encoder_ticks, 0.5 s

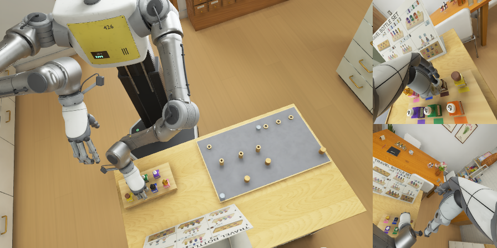R joints 99 42 -65 104 -109 94 -98, 562 9 548, 0 0 -100, 100 0 0, 104, tips 9 -10 133, 25 112 135, 7 113 135, -11 113 131. L joints 68 20 -109 93 35 -81 141, 589 16 87, 0 -2 -100, -86 -52 1, 23, tips 15 -31 134, 25 -69 135, 7 -70 135, -11 -44 71. Torso joints 878. Base. Camera 951 365 1253, -51 -9 -86, 5 99 -13
3178,2523,1306,3234,807,3115,930,104,9,-10,133,25,112,135,7,113,135,-11,113,131,2821,2274,803,3102,2445,1124,3657,23,15,-31,134,25,-69,135,7,-70,135,-11,-44,71,878,0,0,2048

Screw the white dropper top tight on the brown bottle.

3179,2523,1307,3234,808,3116,929,104,9,-10,133,25,112,135,7,113,135,-11,113,131,2813,2240,837,3066,2513,1051,3718,4,16,-41,132,25,-62,134,7,-64,134,-11,-43,70,877,0,0,2048
